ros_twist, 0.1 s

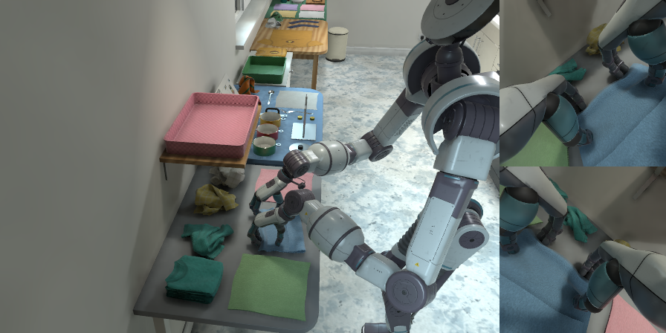R 601 -51 761, 0 -1 -100, 96 29 0, 48, tips 21 21 153, 29 90 154, 6 89 154. L 583 104 761, 0 1 -100, -100 6 1, 50, tips 21 -18 153, 30 -89 155, 6 -89 155. Base. Camera 456 1285 1892, 13 -82 -56, -99 -15 -1

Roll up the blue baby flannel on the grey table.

right_twist: {linear: {x: 0.000, y: 0.000, z: 0.000}, angular: {x: 0.00, y: 0.00, z: 0.00}}
right_gripper: {position: 0.039}
right_thumb: {thumb_x: 0.000, thumb_y: 0.000, thumb_z: 0.000}
right_index: {index_x: 0.000, index_y: -0.012, index_z: 0.000}
right_middle: {middle_x: 0.000, middle_y: -0.016, middle_z: 0.000}
left_twist: {linear: {x: 0.000, y: 0.000, z: 0.000}, angular: {x: 0.00, y: 0.00, z: 0.00}}
left_gripper: {position: 0.040}
left_thumb: {thumb_x: 0.000, thumb_y: 0.000, thumb_z: 0.000}
left_index: {index_x: 0.000, index_y: 0.016, index_z: 0.000}
left_middle: {middle_x: 0.000, middle_y: 0.016, middle_z: 0.000}
cmd_vel: {linear: {x: 0.000, y: 0.000}, angular: {z: 0.00}}
